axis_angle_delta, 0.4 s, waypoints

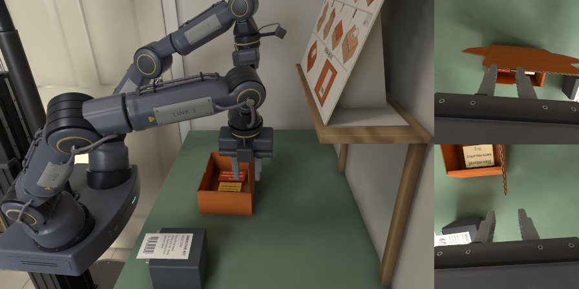R 589 -145 200, -2 22 -97, 100 0 -2, 36. L 592 114 313, 10 0 -99, 0 -100 0, 30. Base. Camera 647 -762 603, -17 87 -46, 99 16 -7

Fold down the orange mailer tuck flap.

right position: 0.0 0.0 0.0
left position: -0.2 0.0 -1.3; rotation: -0.56 -0.83 0.00 0.4
base: 0.0 0.0 0.0
